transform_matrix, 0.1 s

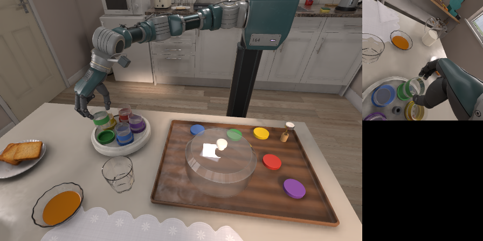R 628 -592 161, -1 -2 -100, 81 -58 0, 45, tips 15 15 125, 24 75 125, 7 75 126, -10 42 56, -22 41 51. Base. Camera 1086 -240 529, -76 -12 -63, -14 99 -2
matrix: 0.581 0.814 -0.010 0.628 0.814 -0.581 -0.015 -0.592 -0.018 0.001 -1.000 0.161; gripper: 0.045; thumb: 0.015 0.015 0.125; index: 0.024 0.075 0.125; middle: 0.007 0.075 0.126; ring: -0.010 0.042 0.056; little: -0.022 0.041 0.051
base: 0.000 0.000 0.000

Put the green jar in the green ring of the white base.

matrix: 0.582 0.813 -0.009 0.625 0.813 -0.582 -0.017 -0.598 -0.019 0.003 -1.000 0.126; gripper: 0.030; thumb: 0.016 0.026 0.123; index: 0.024 0.069 0.125; middle: 0.006 0.068 0.124; ring: -0.011 0.042 0.056; little: -0.021 0.041 0.052
